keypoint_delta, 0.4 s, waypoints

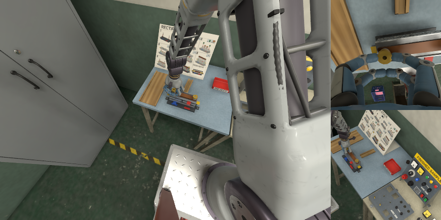R 47 584 445, 0 100 1, 88 0 -47, 23, tips 18 -21 131, 18 18 131, -18 7 127, -18 -7 127. Camera 1502, 0 88 48, 100 0 0

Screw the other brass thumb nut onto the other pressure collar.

R492500508525500503476500494t500507496i502488495m500499500r500501500
